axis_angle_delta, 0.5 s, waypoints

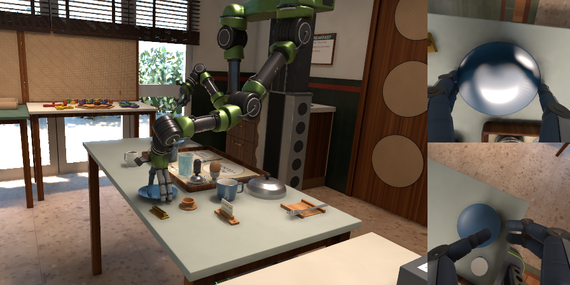R 243 -507 207, 22 -37 -90, -86 -51 0, 20, tips 0 -19 129, 12 18 130, -12 18 130. L 662 258 20, 0 0 -100, 0 -100 0, 126, tips 0 76 145, 12 -73 146, -12 -74 146. Base. Camera 1058 1276 448, -50 -84 -23, -86 50 5

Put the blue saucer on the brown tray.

right thumb: 0.0 0.0 0.0; index: 0.0 0.1 0.0; middle: 0.0 0.1 0.0
left position: 1.2 -2.3 8.1; rotation: -0.54 -0.84 -0.04 1.4; gripper: 11.7; thumb: 0.0 -0.6 0.2; index: 0.0 0.7 0.2; middle: 0.0 0.5 0.2
base: 0.0 0.0 0.0
